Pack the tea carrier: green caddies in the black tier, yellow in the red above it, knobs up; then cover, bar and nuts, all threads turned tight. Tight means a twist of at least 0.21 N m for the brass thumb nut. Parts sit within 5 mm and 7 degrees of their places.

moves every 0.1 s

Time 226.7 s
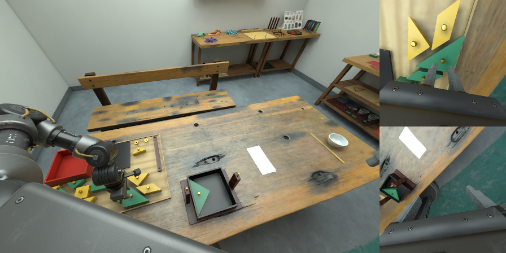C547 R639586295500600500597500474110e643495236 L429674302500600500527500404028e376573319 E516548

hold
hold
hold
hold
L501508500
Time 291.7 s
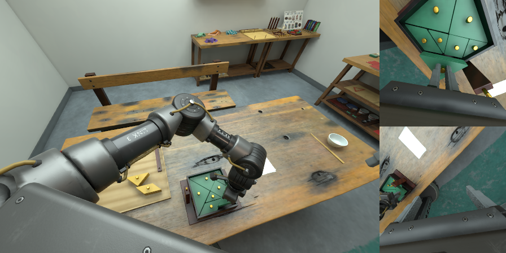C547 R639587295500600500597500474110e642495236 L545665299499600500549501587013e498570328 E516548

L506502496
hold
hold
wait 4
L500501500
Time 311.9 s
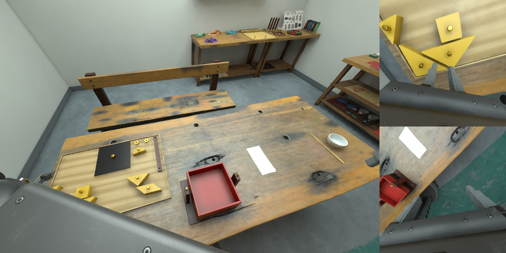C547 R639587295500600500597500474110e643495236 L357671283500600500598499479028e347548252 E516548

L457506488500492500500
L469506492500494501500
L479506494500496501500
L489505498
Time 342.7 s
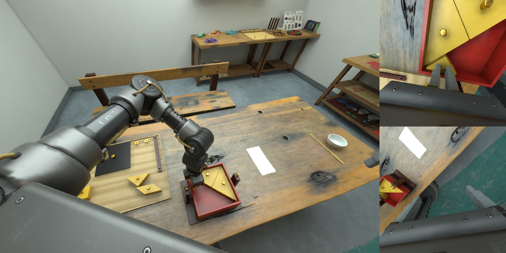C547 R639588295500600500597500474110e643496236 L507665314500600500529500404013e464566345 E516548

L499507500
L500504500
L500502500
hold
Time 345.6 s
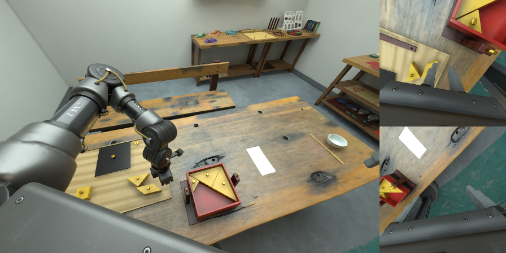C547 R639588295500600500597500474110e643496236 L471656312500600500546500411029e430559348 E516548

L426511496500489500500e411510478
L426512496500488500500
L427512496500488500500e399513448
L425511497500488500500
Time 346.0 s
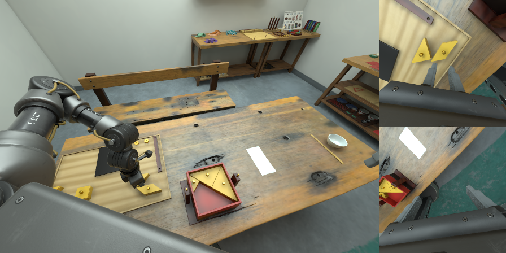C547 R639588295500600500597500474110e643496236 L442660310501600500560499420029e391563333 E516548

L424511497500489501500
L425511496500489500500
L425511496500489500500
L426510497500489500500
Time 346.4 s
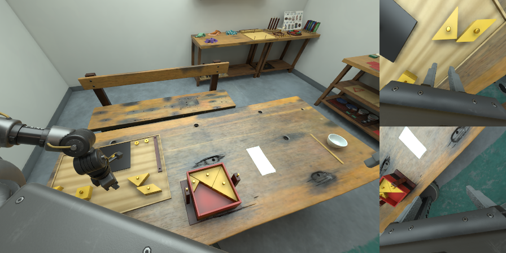C547 R639587295500600500597500474110e643496236 L412665308501600499571499430029e360561302 E516548

L425510497501488501500
L427511497501488500500
L432511497500489500500
L439511498500491500500
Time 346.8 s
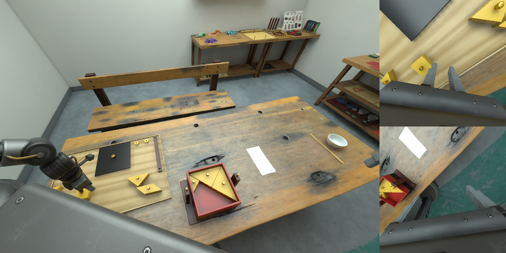C547 R639588295500600500597500474110e643496236 L386669307501600500581499441029e350555278 E516548

L451511498500493500500
L462511498500495501500
L475511499501496501500
L486509500
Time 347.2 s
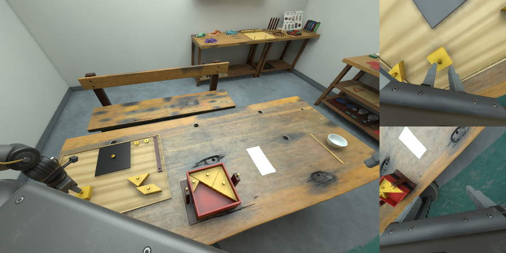C547 R639588295500600500597500474110e643496236 L366674306500600500586500449029e349554273 E516548

L494505499500499500500
hold
L500500500
hold
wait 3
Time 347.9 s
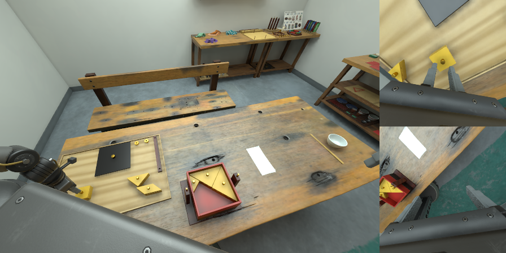C547 R639588295500600500597500474110e643496236 L364675305500600500587500450029e349554274 E516548

L500507500
L500516501
L500523501
L500524501
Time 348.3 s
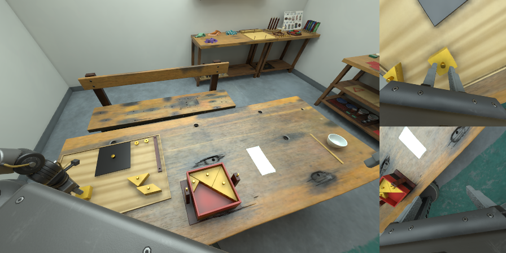C547 R639588295500600500597500474110e643496236 L364682306500600500587500450029e350556279 E516548

L500519500
L500512500
L500505499
hold
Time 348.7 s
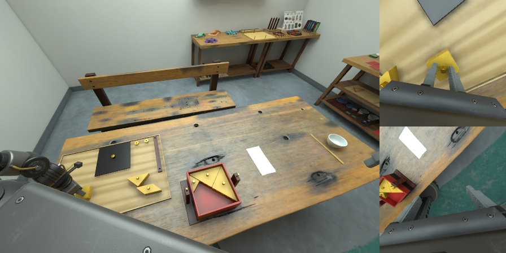C547 R639588295500600500597500474110e643496236 L364686306500600500587500450029e352559284 E516548

hold
L500500500500499500472
hold
L500500500500500500500
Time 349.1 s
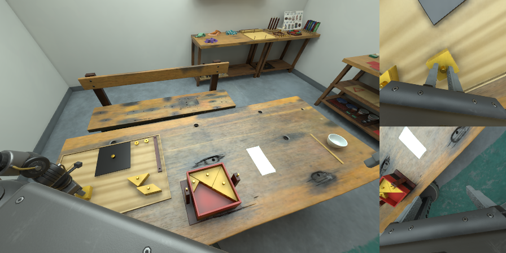C547 R639588295500600500597500474110e643496236 L364686306500600500587500451023e352559284 E516548

hold
hold
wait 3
L500497500
L501493500
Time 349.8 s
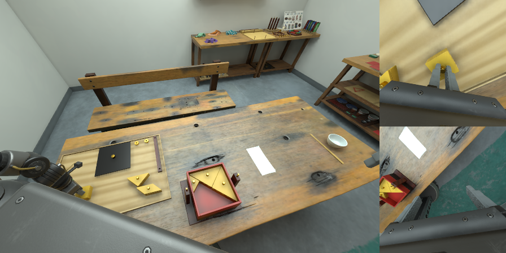C547 R639588295500600500597500474110e643496236 L364686306500600500587500450013e352559283 E516548

L503487501
L506483502500501500500
L515479504500502500500
L525478507500504500500
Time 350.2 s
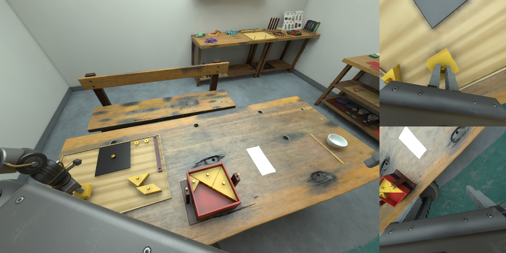C547 R639588295500600500597500474110e643496236 L367680307500600500586500449013e350556279 E516548

L538478510500505500500
L547479512500507500500
L558478514500508500500
L564478514500509500500
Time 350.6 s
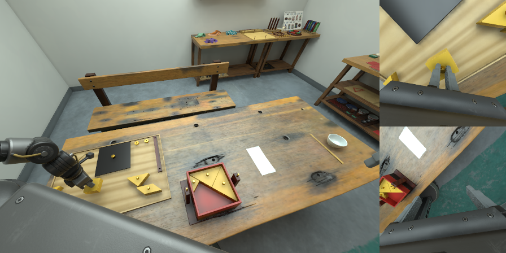C547 R639588295500600500597500474110e643496236 L382672311500600500582500443013e352557284 E516548

L568478513499510500500
L569479511499510500500
L570478509500510500500
L568479506500510500500
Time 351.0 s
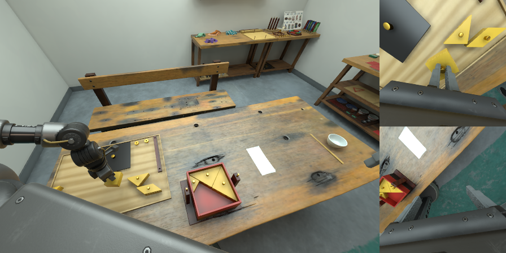C547 R639588295500600500597500474110e643496236 L413662316500600500572500431013e361562303 E516548

L570478504500510500500
L570478502499510500500e564500566
L570478500499510500500e577483567
L570478498500510500500e587473562
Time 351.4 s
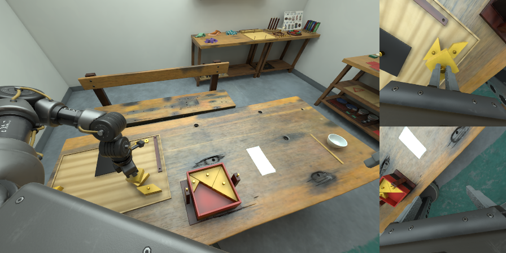C547 R639588295500600500597500474110e643496236 L441653318501600500562500421013e387561330 E516548

L568478496500510500500e591469549
L569477494500510500500e592472537
L568477491499510500500e590476524
L568478489499509500500e584481513
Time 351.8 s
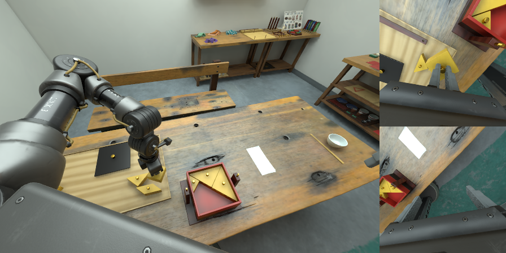C547 R639587295500600500597500474110e643496236 L468644317500600500550500413013e422550347 E516548

L569480487500510500500e587471505
L568483486500510499500e582470496
L565488485500509499500
L562495483500509500500
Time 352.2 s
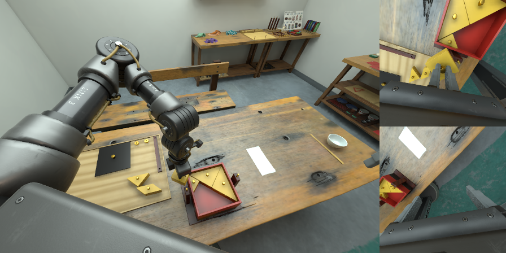C547 R639588295500600500597500474110e643496236 L496637312500600500538500408013e455540347 E516548

L552507485500508500500
L541519487500506499500
L529529491500504499500
L519533494500503499500
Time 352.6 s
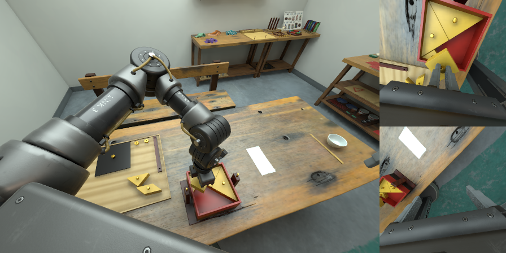C547 R639588295500600500597500474110e643496236 L514644307500600500530500404013e474547343 E516548

L509528497
L503519499
L500509500
hold
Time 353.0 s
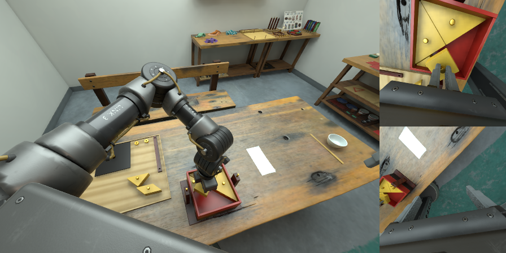C547 R639588295500600500597500474110e643496236 L517652306500600500528500404013e477555342 E516548

hold
hold
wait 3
L500501499
L501503499
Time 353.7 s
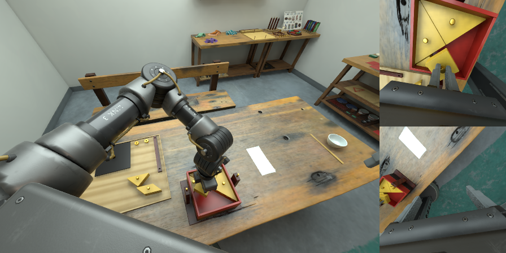C547 R639588295500600500597500474110e643496236 L517653306500600500528500404013e477555342 E516548

L501507499
L501510500e502505499
L500514500
L500515500
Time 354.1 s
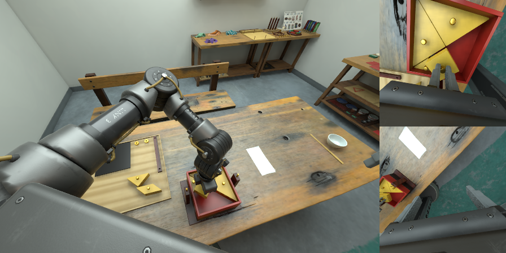C547 R639588295500600500597500474110e643496236 L517658306500600500528500404013e478557341 E516548

L499516499
L500516500
L500516500
L499514501
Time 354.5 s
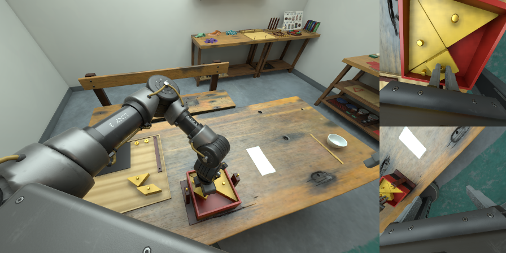C547 R639588295500600500597500474110e643496236 L517664306500600500528500404013e478563341 E516548

L499512501
L499510501
L499507500
L499504500
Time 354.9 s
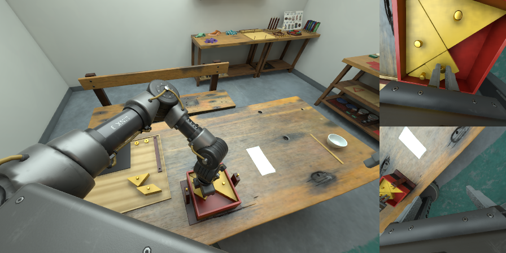C547 R639588295500600500597500474110e643496236 L517668306500600500528500404013e478567340 E516548

L500502500
hold
hold
L500500500500500500510
L500500500500500500508
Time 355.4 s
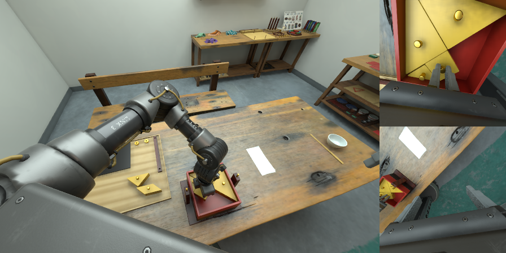C547 R639588295500600500597500474110e643496236 L517668306500600500528500404018e477567340 E516548

hold
hold
L500498500
L499493500
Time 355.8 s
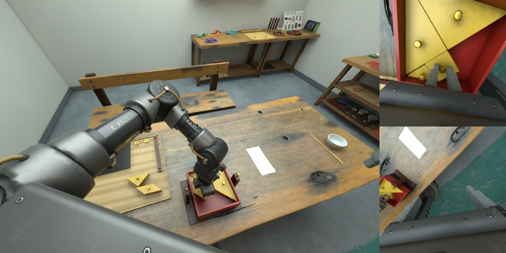C547 R639588295500600500597500474110e643496236 L517668306500600500528500404021e478567340 E516548

L499485500
L498476500
L494470501500499500507
L486467504500497500500
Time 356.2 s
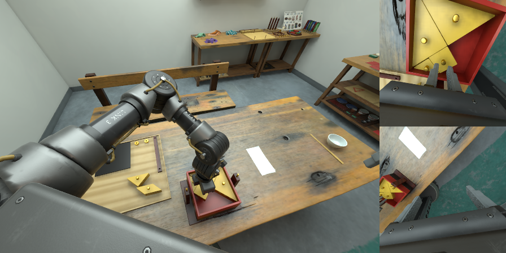C547 R639588295500600500597500474110e643496236 L515658306501600500529500404027e476560342 E516548

L475469507500495500500
Re499500500 L463471510500494501500e468471512
L451478512500491501500e456476513
L441488514500489500500e443485513
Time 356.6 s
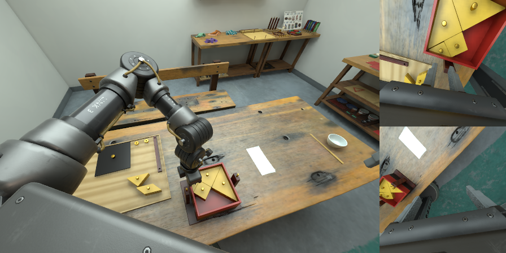C547 R639588295500600500597500474110e643496236 L499647310500600500539500408028e463549346 E516548

L435499513499488500500
L431506513499487500500
L428509513500487501500
L428511511500487501500
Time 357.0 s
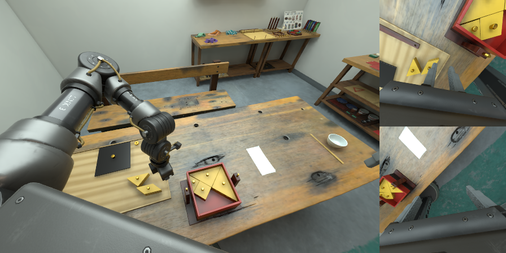C547 R639588295500600500597500474110e643496236 L471649315500600500555500416028e433550348 E516548

L429511509500487500500
L428511508500487500500
L429511507500487500500
L429511506500487501500e411510450
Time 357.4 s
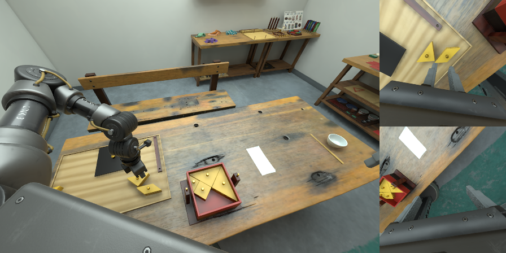C547 R639588295500600500597500474110e643496236 L443654318501600499569499428028e396554337 E516548

L429511504500486501500e415509440
L430510503501487500500e426508431
L429510501501487500500
L428510500500487501500
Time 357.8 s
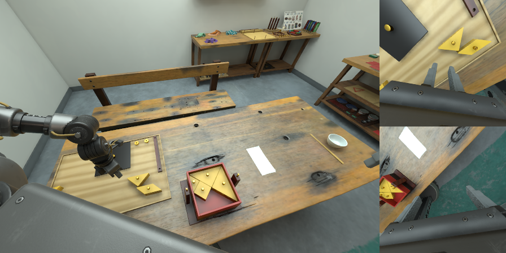C547 R639588295500600500597500474110e643496236 L414658318500600500582499442028e365557310 E516548

L429510499500486500500
L431510498500487500500
L429511496501487500500
L430510495501487501500
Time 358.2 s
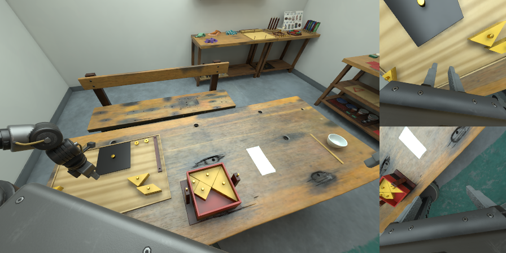C547 R639588295500600500597500474110e643496236 L389662317501600500590499456028e352556284 E516548

L429510493500487501500
L430510493500487500500e493498467
L429511491500486500500
L430511490501486500500
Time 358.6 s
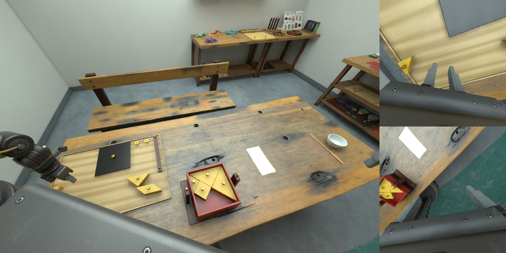C547 R639588295500600500597500474110e643496236 L356667313501600499597499476028e348554270 E516548

L432510488500488501500
L436510488500489501500
L446510490501490501500e501498509
L455510491501491501500e502498514
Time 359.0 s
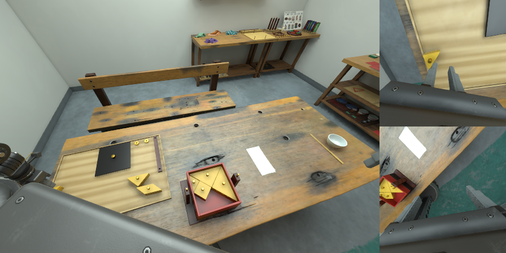C547 R639588295500600500597500474110e643496236 L334671308501600500600499490028e348554270 E516548

L469510494500494501500e503501516
L480511496500496500500e503504515
L489509498e503504511
hold
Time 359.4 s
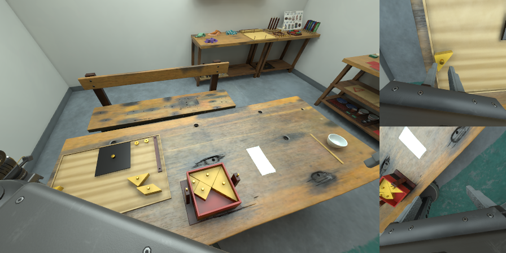C547 R639588295500600500597500474110e643496236 L324675306501600500600499496028e349555276 E516548

L499501499500500501500
hold
hold
hold
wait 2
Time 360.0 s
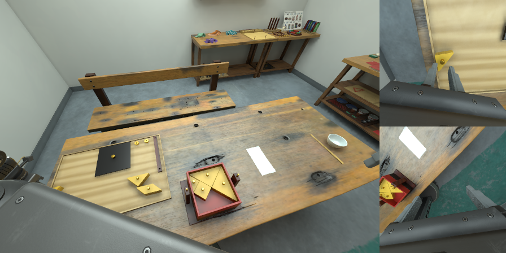C547 R639588295500600500597500474110e643496236 L324675306500600500600500496028e349555276 E516548

Re498503499 L500507500e500507502
L499515500
L499523500
L499524500
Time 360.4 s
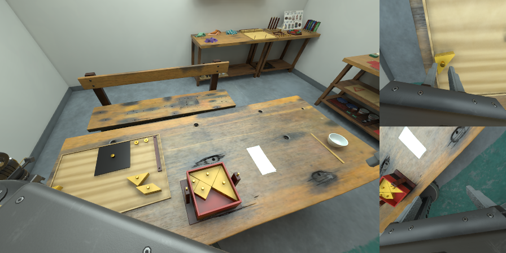C547 R639586295500600500597500474110e642495236 L323679306500600500600500497028e350557280 E516548

L501520499
L500512499
L500505499
L500501500
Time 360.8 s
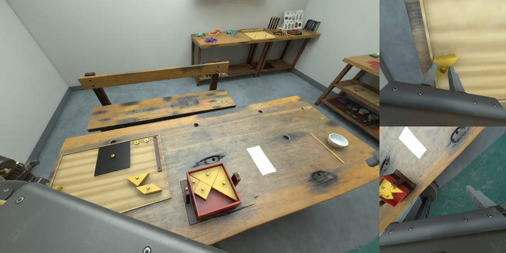C547 R639586295500600500597500474110e642495236 L323685306500600500600500497028e352561284 E516548

hold
L500500500500500500472
L500500500
hold
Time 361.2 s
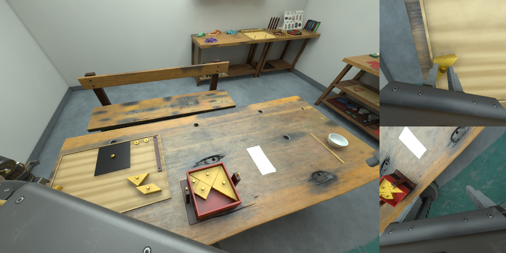C547 R639586295500600500597500474110e642495236 L323685306500600500600500497017e352561284 E516548

hold
hold
hold
L500496500
L500492500
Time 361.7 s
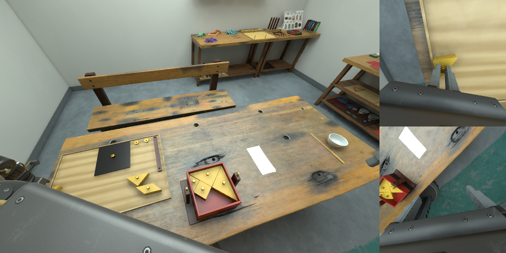C547 R639586295500600500597500474110e642495236 L324684306500600500600500496013e352561284 E516548

L502487500
L505484501
L512483505500501500500
L521485509500503500500
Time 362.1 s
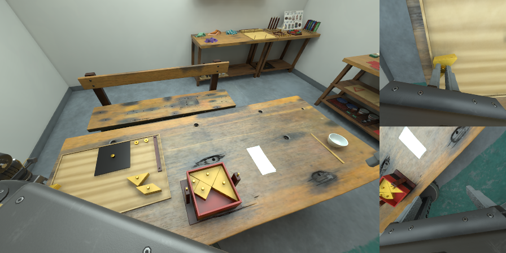C547 R639586295500600500597500474110e642495236 L326679307500600500600500496013e350557279 E516548

L532487513500504500500
L542487517500505499500
L553487520500506499500
L560487521499507500500
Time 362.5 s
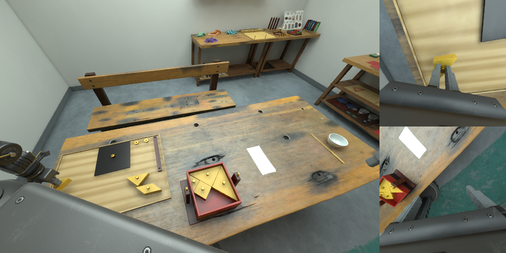C547 R639586295500600500597500474110e643495236 L342673313500600501599500489013e349554276 E516548

L564488520499507500500
L566488520500508500500
L566488518500508499500
L567487516500508499500
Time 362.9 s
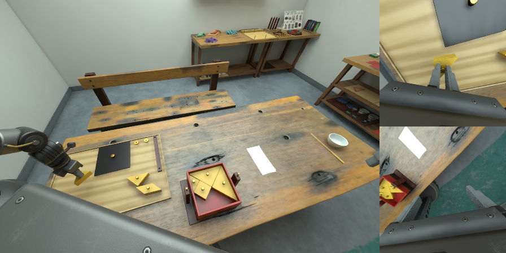C547 R639586295500600500597500474110e642495236 L368668322500600500598500478013e351555281 E516548

L566487513499508500500
L567487511500508500500
L565488509500508500500
L565488507499507499500
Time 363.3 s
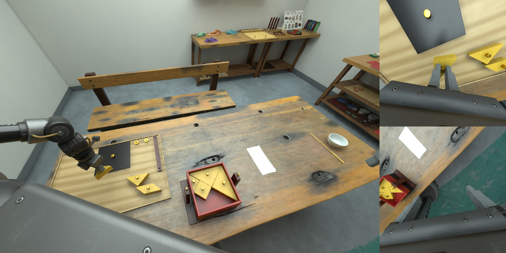C547 R639586295500600500597500474110e642495236 L394663327500600501595500468013e356559294 E516548

L566487505499508499500e529510546
L565487502500508500500e535505550
L565487501500508500500
L565488499500507500500
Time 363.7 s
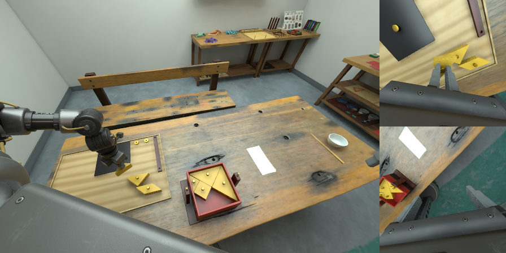C547 R639586295500600500597500474110e643495236 L421658329500600500591500458013e369562313 E516548

L566488496499508500500e553501552
L566487495500508500500e562491553
L566486493500508500500e571482551
L565487491500508500500e574481544
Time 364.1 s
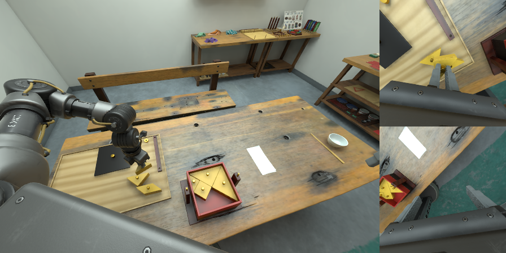C547 R639586295500600500597500474110e643495236 L448653327500600500585500448013e393560335 E516548

L565487488499508500500e579484535
L565487486499508500500e582480528
L564487484500508500500e582482520
L565487483500508500500
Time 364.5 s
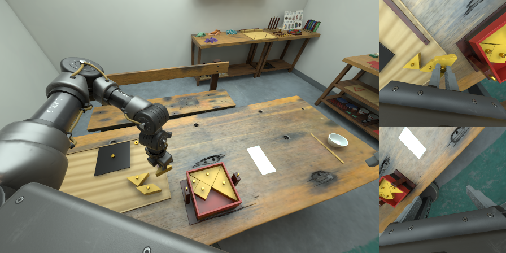C547 R639586295500600500597500474110e642495236 L474648323500600500579500439013e426552347 E516548

L565487480500507500500
L564487478500507499500e576483497
L565489476500508499500e578478490
L563493475500508500500
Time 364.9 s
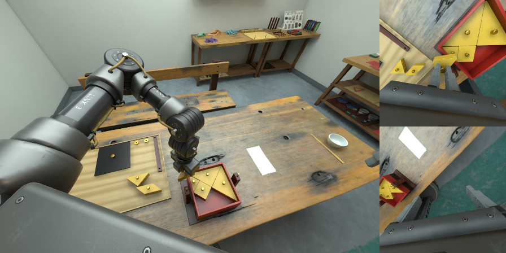C547 R639587295500600500597500474110e642495236 L500643315500600500572500431013e458546347 E516548

L560502474500508500500
L554509475500507499500
L544514479500506499500
L534515483500504499500
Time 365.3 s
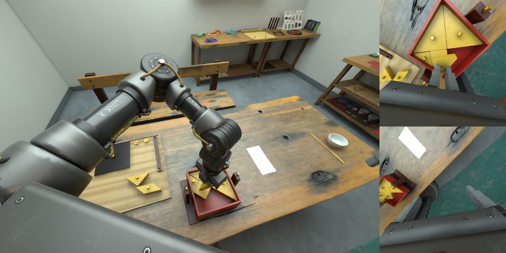C547 R639586295500600500597500474110e642495236 L520645306500600500565500424013e481549340 E516548

L523516489500503499500
L514515493
L506509497
hold
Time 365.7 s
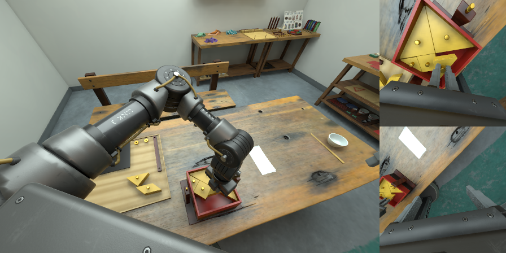C547 R639586295500600500597500474110e642495236 L530651302500600500563500422013e488554337 E516548

hold
hold
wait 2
L500500500
hold
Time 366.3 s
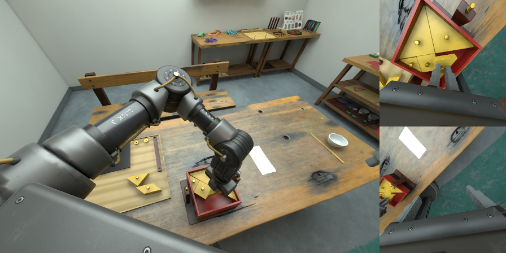C547 R639586295500600500597500474110e642495236 L530651302500600500563500422013e488554337 E516548

hold
L500501499
L500503498
L500507498
L500510499500501500500
